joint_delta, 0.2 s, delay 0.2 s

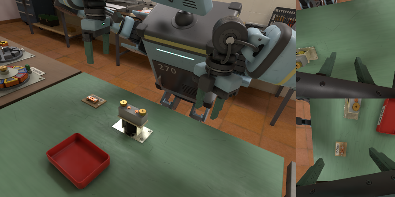R joints 152 46 -88 116 118 -99 144, 409 -183 234, 7 5 -100, 94 32 8, 110. L joints 136 52 -78 120 112 -106 -129, 402 224 182, 0 0 -100, 37 93 0, 46. Torso joints 366. Base. Camera 855 302 502, -70 -42 -57, -55 83 6

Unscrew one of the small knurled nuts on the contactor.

R498461463480511514508500 B500500500
